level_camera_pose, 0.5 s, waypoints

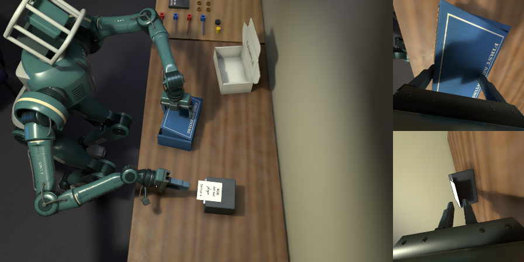R 34 1289 550, 97 23 -10, -23 97 3, 22. L -2 1281 870, 9 100 -2, 97 -9 -22, 98. Base. Camera 1374, 5 85 52, 100 -6 0
R509822387597523490477597503022 L500820467509600498597491478098 B500500500

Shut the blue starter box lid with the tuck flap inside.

R509823387597522490478597502022 L500821467507600498597493478098
